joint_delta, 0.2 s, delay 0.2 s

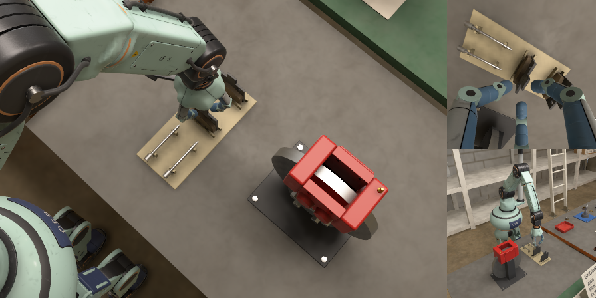R joints 10 39 107 1 31 -8, 474 -86 890, -1 0 -100, 100 -5 -1, 32, tips 0 -24 147, 21 12 147, -21 12 147. Torso joints 322. Base. Camera 251 -327 1837, 18 15 -97, 64 -77 0

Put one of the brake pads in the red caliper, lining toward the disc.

R498514491499493500499t500500500i500500500m500500500 B500500500
